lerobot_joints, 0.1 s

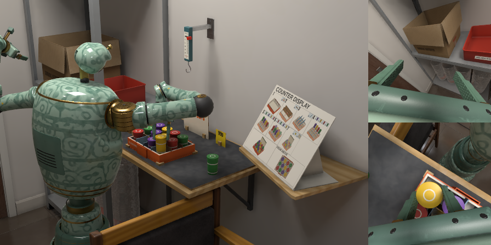R joints 105 46 -94 127 -115 125 6, 322 -205 122, -30 -18 -94, -52 85 0, 51. L joints 143 119 -52 115 131 -132 20, 185 631 423, 82 41 -41, 16 -83 -53, 110. Torso joints 304. Base. Camera -1296 -1654 1033, 72 59 -36, 63 -78 -1
{"right_j1.pos": 105.0, "right_j2.pos": 46.2, "right_j3.pos": -94.4, "right_j4.pos": 127.3, "right_j5.pos": -114.7, "right_j6.pos": 125.4, "right_j7.pos": 6.4, "right_grip.pos": 46, "left_j1.pos": 143.4, "left_j2.pos": 119.1, "left_j3.pos": -51.9, "left_j4.pos": 115.3, "left_j5.pos": 131.0, "left_j6.pos": -131.9, "left_j7.pos": 19.7, "left_grip.pos": 100, "t1.pos": 303.9, "forward.pos": 0.0, "left.pos": 0.0, "turn_left.pos": 0.0}

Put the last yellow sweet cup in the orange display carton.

{"right_j1.pos": 101.4, "right_j2.pos": 46.5, "right_j3.pos": -96.1, "right_j4.pos": 127.6, "right_j5.pos": -117.6, "right_j6.pos": 122.0, "right_j7.pos": 8.1, "right_grip.pos": 41, "left_j1.pos": 143.5, "left_j2.pos": 119.1, "left_j3.pos": -51.9, "left_j4.pos": 115.3, "left_j5.pos": 131.0, "left_j6.pos": -131.9, "left_j7.pos": 19.6, "left_grip.pos": 100, "t1.pos": 304.0, "forward.pos": 0.0, "left.pos": -0.2, "turn_left.pos": 0.0}
